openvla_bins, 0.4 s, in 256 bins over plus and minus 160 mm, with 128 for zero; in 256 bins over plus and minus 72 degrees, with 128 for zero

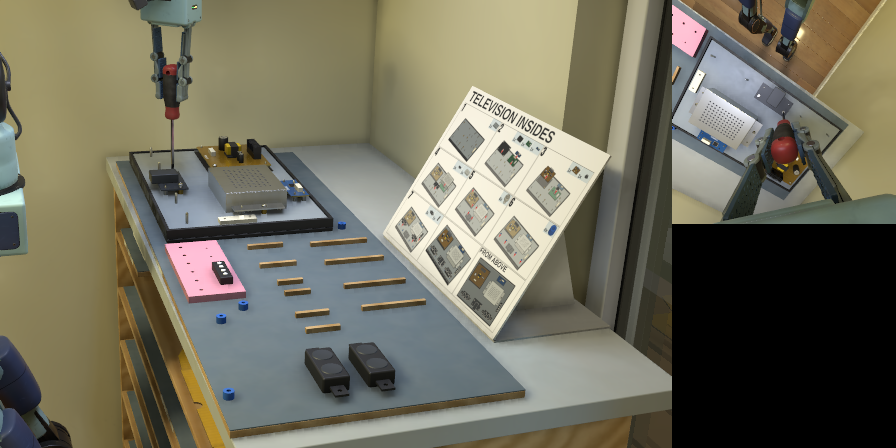R -302 -251 1871, -5 93 35, -93 -17 33, 30. Base. Camera 644, 4 -94 -35

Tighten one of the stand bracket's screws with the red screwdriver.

128 123 125 129 94 115 30 128 128 128
